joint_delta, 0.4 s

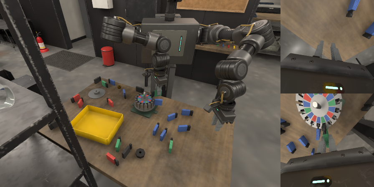R joints 109 7 -105 123 -70 10 94, 392 -57 109, 0 0 -100, -93 -35 0, 11. L joints 108 16 -126 76 -64 24 -112, 621 210 93, 0 0 -100, -99 -14 0, 25. Torso joints 715. Base. Camera 1118 -101 641, -80 -7 -60, -8 100 -1

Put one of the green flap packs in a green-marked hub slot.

R465493478492504458492489 B500500500
